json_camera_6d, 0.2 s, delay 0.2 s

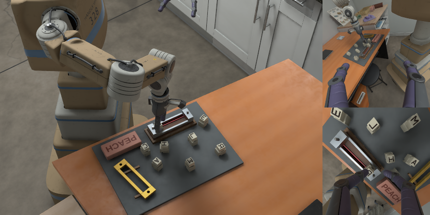R -1 58 1611, 2 64 77, -25 75 -62, 35, tips 0 -26 146, 0 25 146. L 61 -369 1728, -32 94 -7, -82 -24 51, 126, tips 0 75 146, 0 -74 147. Base. Camera 2137, -2 -63 -78
{"right": {"position": [-0.001, 0.058, 1.611], "rotation": [0.967, 0.183, -0.179, -0.255, 0.746, -0.616], "gripper": 0.035, "thumb": [0.000, -0.026, 0.146], "index": [0.000, 0.025, 0.146]}, "left": {"position": [0.061, -0.369, 1.728], "rotation": [-0.468, -0.219, -0.856, -0.824, -0.244, 0.512], "gripper": 0.126, "thumb": [0.000, 0.075, 0.146], "index": [0.000, -0.074, 0.147]}, "base": [0.000, 0.000, 0.000]}

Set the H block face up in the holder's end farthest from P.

{"right": {"position": [0.005, 0.074, 1.598], "rotation": [0.701, 0.647, -0.299, -0.703, 0.556, -0.444], "gripper": 0.035, "thumb": [0.000, -0.025, 0.146], "index": [0.000, 0.025, 0.146]}, "left": {"position": [0.061, -0.369, 1.728], "rotation": [-0.468, -0.217, -0.857, -0.824, -0.245, 0.512], "gripper": 0.126, "thumb": [0.000, 0.075, 0.146], "index": [0.000, -0.074, 0.147]}, "base": [0.000, 0.000, 0.000]}
